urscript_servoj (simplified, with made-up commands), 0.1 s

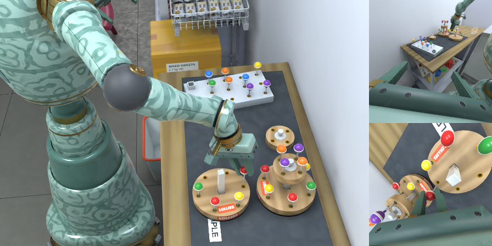R joints 73 97 -112 100 70 -48 2, 279 -624 109, 20 -28 -94, -53 77 -34, 22. L joints 6 66 -42 125 124 -27 96, 315 133 199, 27 -90 -35, -96 -20 -22, 110. Torso joints 450. Base. Camera -205 -1184 1095, 33 59 -73, 84 -54 -6
right: servoj([1.2704, 1.6960, -1.9575, 1.7497, 1.2135, -0.8320, 0.0377])
right: rq_move(203)
left: servoj([0.0967, 1.1436, -0.7340, 2.1764, 2.1556, -0.4670, 1.6841])
left: rq_move(0)
set_torso([0.450])
set_base([0.000, 0.000, 0.0000])

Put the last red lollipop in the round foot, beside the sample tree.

right: servoj([1.2666, 1.6914, -1.9622, 1.7432, 1.2086, -0.8224, 0.0384])
right: rq_move(212)
